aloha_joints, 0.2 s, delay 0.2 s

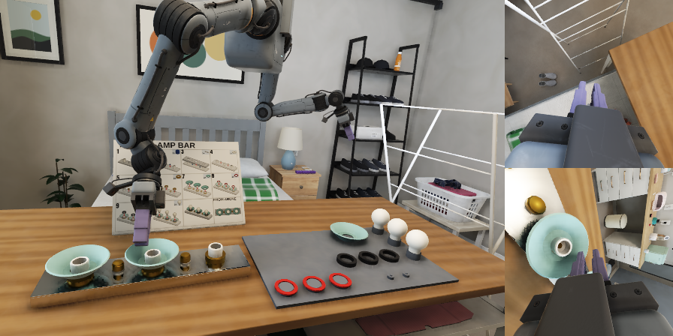R joints -40 71 -76 78 57 -40 44, -67 -690 111, 31 -64 -70, 31 -63 72, 16. L joints -14 10 1 124 -5 -82 4, 438 301 271, 48 13 -87, -4 -98 -17, 14. Torso joints 779. Base. Camera 292 -1194 446, -22 94 -26, 97 24 8
[-0.244, 0.170, 0.023, 2.166, -0.089, -1.429, 0.067, 0.15, -0.699, 1.234, -1.322, 1.357, 0.997, -0.701, 0.775, 0.17, 0.779, 0.000, 0.000, 0.000]

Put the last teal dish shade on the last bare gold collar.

[-0.245, 0.169, 0.023, 2.164, -0.089, -1.426, 0.066, 0.15, -0.521, 1.323, -1.324, 1.454, 0.933, -0.633, 0.568, 0.17, 0.780, 0.000, 0.000, 0.000]
